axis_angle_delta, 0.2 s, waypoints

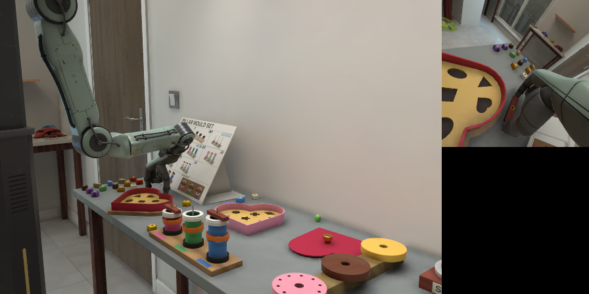R 484 30 818, -1 0 -100, 0 100 0, 43, tips 20 14 149, 19 99 150, 8 52 84, -13 49 75. Base. Camera -574 -1113 1262, 78 61 -17, 62 -79 -1

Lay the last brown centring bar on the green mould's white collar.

position: 0.0 0.0 0.0; rotation: -0.95 0.28 -0.17 0.1; gripper: 2.8; thumb: 0.0 0.6 0.0; index: 0.1 -0.7 0.0; middle: 0.0 0.0 -0.4; ring: 0.0 0.0 -0.3
base: 0.0 0.0 0.0
